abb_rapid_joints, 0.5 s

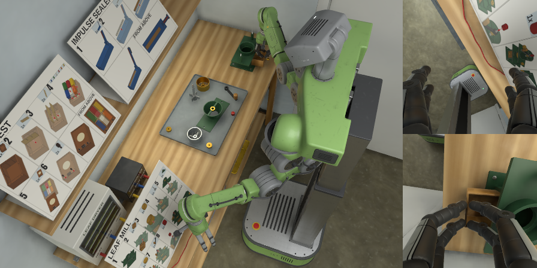R joints 54 -5 64 51 127 140 65, 342 -562 78, 0 0 -100, 99 13 0, 2, tips 19 -12 146, 18 6 145, -18 2 142, -18 -16 148. L joints 48 -39 95 61 111 159 -152, 310 450 148, 0 0 -100, 82 -58 0, 126, tips 18 74 147, 18 -74 147, -18 -74 147, -18 74 147. Torso joints 755. Base. Camera 40 807 1580, 25 -46 -85, -93 -36 -8
T_ROB_R: MoveAbsJ [54.5,-5.3,63.5,50.5,126.5,139.6,64.6], vmax, fine, tool0;
T_ROB_R: g_MoveTo 1.9;
T_ROB_R: Set_thumb [19.3,-11.5,146.5];
T_ROB_R: Set_index [18.4,6.4,145.1];
T_ROB_R: Set_middle [-18.4,1.9,142.4];
T_ROB_R: Set_ring [-18.4,-15.6,148.1];
T_ROB_L: MoveAbsJ [48.0,-39.2,94.7,61.1,110.8,158.6,-152.4], vmax, fine, tool0;
T_ROB_L: g_MoveTo 126.1;
T_ROB_L: Set_thumb [18.4,74.0,146.6];
T_ROB_L: Set_index [18.4,-74.1,146.5];
T_ROB_L: Set_middle [-18.4,-74.1,146.5];
T_ROB_L: Set_ring [-18.4,74.1,146.5];
Set_torso [755.1];
Set_base [0.0,0.0,0.0];

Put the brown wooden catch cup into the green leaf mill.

T_ROB_R: MoveAbsJ [58.2,-13.9,75.0,46.2,128.6,136.8,18.8], vmax, fine, tool0;
T_ROB_R: g_MoveTo 5.3;
T_ROB_R: Set_thumb [18.3,-11.1,146.5];
T_ROB_R: Set_index [18.4,10.7,146.1];
T_ROB_R: Set_middle [-18.4,9.5,145.5];
T_ROB_R: Set_ring [-18.4,-11.8,146.8];
T_ROB_L: MoveAbsJ [48.0,-39.1,94.6,61.0,110.8,158.6,-152.4], vmax, fine, tool0;
